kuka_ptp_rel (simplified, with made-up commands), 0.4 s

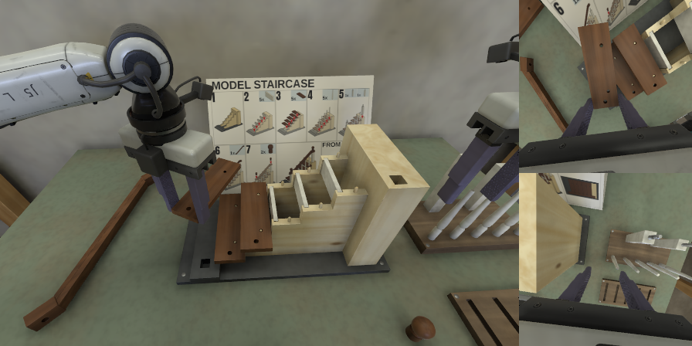R joints 119 74 -100 109 -77 104 36, 390 -380 909, 0 0 -100, 0 -100 0, 68. L joints 98 30 -86 101 -82 96 43, 437 102 856, 0 0 -100, -48 -88 0, 58. Torso joints 217. Base. Head -5 42. Camera 153 -7 1193, 74 -6 -67, -8 -100 0

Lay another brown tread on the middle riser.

R: PTP_REL {A1 0.02, A2 0.00, A3 0.01, A4 0.06, A5 0.01, A6 0.01, A7 0.07}
L: PTP_REL {A1 3.02, A2 -17.69, A3 0.85, A4 -6.35, A5 2.83, A6 -0.43, A7 28.75}
L: GRIP(47.6)
